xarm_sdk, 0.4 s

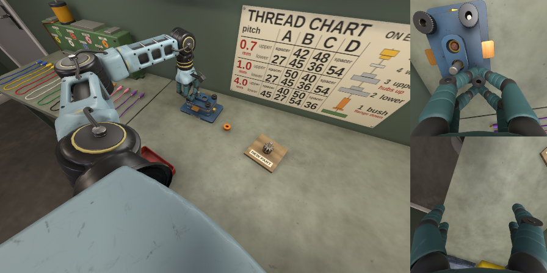R 375 -249 269, -1 0 -100, 66 75 -1, 112, tips 19 -66 131, 19 66 131, -19 66 131, -19 -66 131. L 433 513 85, 0 0 -100, -99 -17 0, 0, tips 19 5 131, 19 -6 132, -19 -6 131, -19 5 132. Base. Head 47 52. Camera 104 55 517, 42 44 -79, 73 -68 0
right.set_servo_cartesian([374.7, -248.9, 268.8, -179.6, -0.4, 138.5])
right.set_gripper_position(850)
right.move_thumb(18.6, -65.9, 131.1)
right.move_index(18.6, 65.7, 131.2)
right.move_middle(-18.6, 65.7, 131.2)
right.move_ring(-18.6, -65.7, 131.2)
left.set_servo_cartesian([432.5, 513.4, 85.0, -179.9, -0.1, -80.4])
left.set_gripper_position(0)
left.move_thumb(19.0, 5.2, 131.3)
left.move_index(18.6, -5.9, 131.9)
left.move_middle(-18.6, -5.8, 131.2)
left.move_ring(-18.6, 5.5, 131.7)
base.move(0.0, 0.0, 0.0)
head.move(46.8, 52.5)

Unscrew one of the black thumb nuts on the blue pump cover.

left.set_servo_cartesian([432.9, 513.4, 85.1, -180.1, -0.1, -36.6])
left.move_thumb(18.9, -4.1, 127.1)
left.move_index(18.6, 10.6, 123.5)
left.move_middle(-18.6, 8.8, 123.9)
left.move_ring(-18.6, -9.7, 123.8)
